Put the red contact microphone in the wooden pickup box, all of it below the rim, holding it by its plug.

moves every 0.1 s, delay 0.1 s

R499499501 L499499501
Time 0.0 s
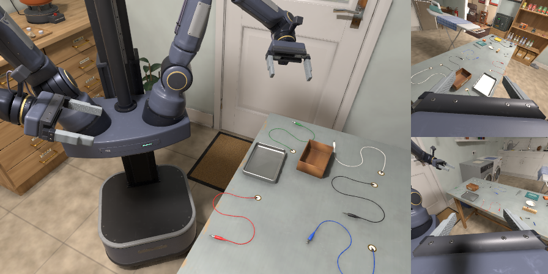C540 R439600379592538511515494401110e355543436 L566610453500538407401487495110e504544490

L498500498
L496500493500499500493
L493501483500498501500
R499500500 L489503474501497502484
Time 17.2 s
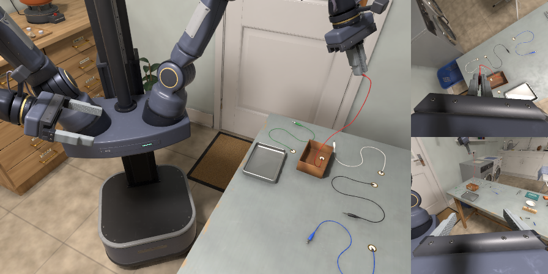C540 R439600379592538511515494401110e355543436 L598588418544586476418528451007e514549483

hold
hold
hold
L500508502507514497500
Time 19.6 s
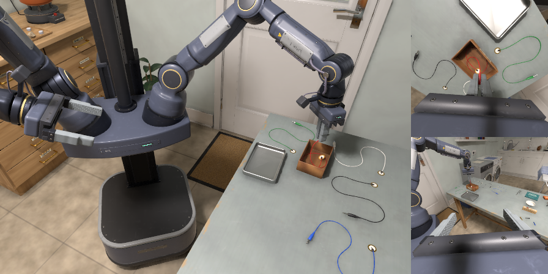C540 R439600379592538511515494401110e355543436 L589649422506600496481505598006e534564480

L504525500503513504500
L505522500502513503500
L505519501501514501500
L504515503500515500500
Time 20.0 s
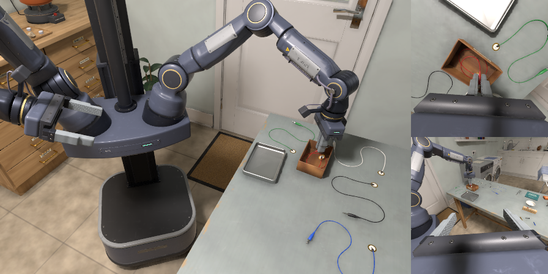C540 R439600379592538511515494401110e355543436 L591659422500600500500500600006e541573477

L502511504500514500500
L500505503500508500500
hold
hold
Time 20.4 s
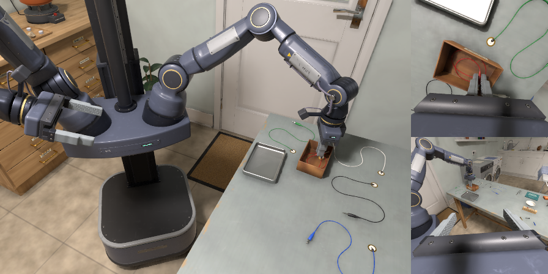C540 R439600379592538511515494401110e355543436 L592663423500600500516500599007e544576478

hold
hold
L499499501500500500510
hold
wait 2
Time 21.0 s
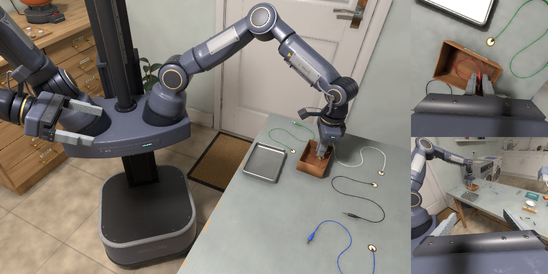C540 R439600379592538511515494401110e355543436 L592663423500600500516500599017e544576478

L499496501
L499491501
L499482501
L498472501
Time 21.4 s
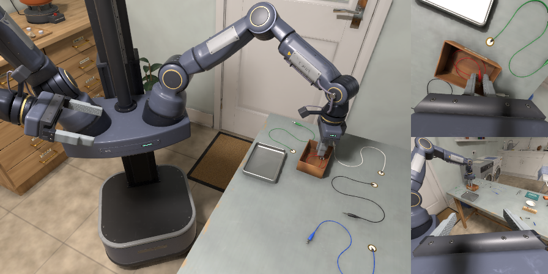C540 R439600379592538511515494401110e355543436 L592661423500600500516500599017e543576478

L497462501498499496524
L497454501494496489500
L495449503490493483500
L490448505486491479500
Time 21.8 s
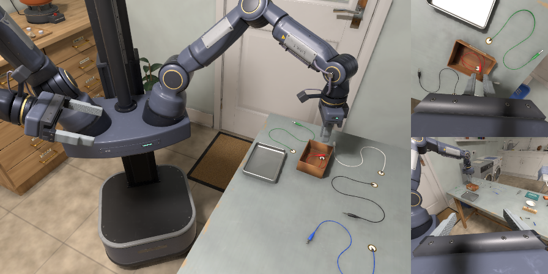C540 R439600379592538511515494401110e355543436 L592645423510599494512505599021e537567481

L486456508487492480500
L482465510490494485500
L483476509493496492500
L487485507496498496500
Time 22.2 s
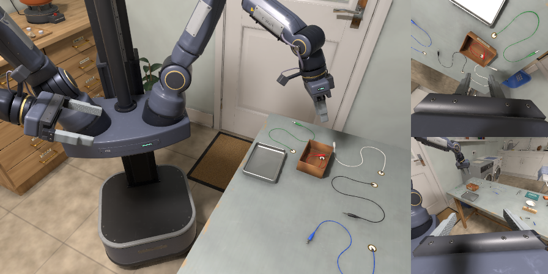C540 R439600379592538511515494401110e355543436 L587629426534592481505518598041e514549489

L493493504
L497497503
hold
L499499501
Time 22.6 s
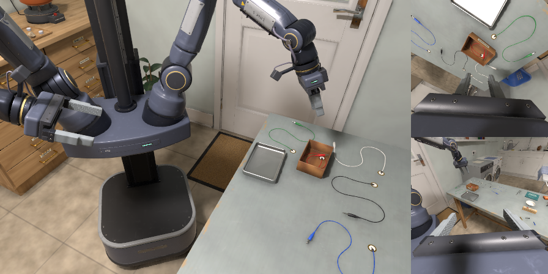C540 R439600379592538511515494401110e355543436 L583625428538590479504521598041e506545490

hold
hold
hold
hold
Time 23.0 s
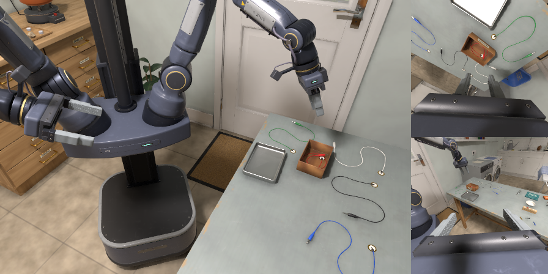C540 R439600379592538511515494401110e355543436 L583625428538590479504521598041e506545490

hold
hold
hold
hold
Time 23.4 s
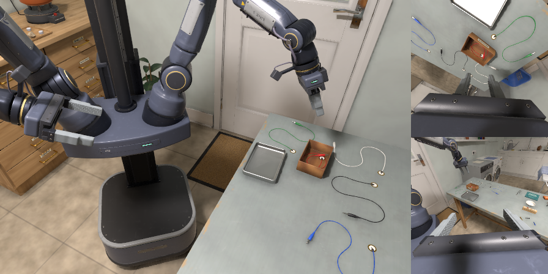C540 R439600379592538511515494401110e355543436 L583625428538590479504521598041e506545490

hold
hold
hold
hold
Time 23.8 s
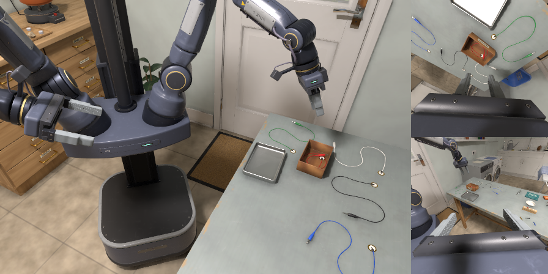C540 R439600379592538511515494401110e355543436 L583625428538590479504521598041e506545490

hold
hold
hold
hold
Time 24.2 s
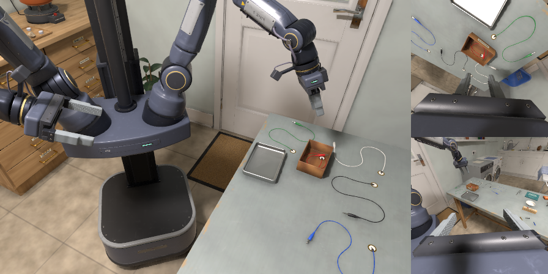C540 R439600379592538511515494401110e355543436 L583625428538590479504521598041e506545490

done
